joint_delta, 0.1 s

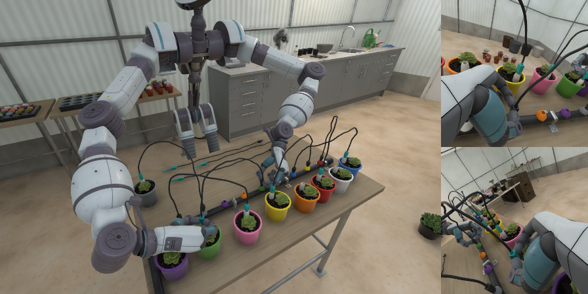R joints 80 42 -71 45 140 -81 -32, 764 -306 112, -56 63 -53, 76 65 -3, 0, tips 23 44 133, 27 72 136, 8 56 78. L joints 84 46 -99 106 12 -23 124, 677 -8 61, -1 -75 -66, -100 0 1, 0, tips 25 -44 133, 28 -72 136, 9 -56 78. Torso joints 506. Base. Camera 1145 -427 637, -75 37 -54, 46 89 -3

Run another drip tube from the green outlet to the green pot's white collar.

R500492497485501490506500t504526484i505475482m501500500 L500498498498501501499500t503474484i505525483m500500500 T499 B500500500
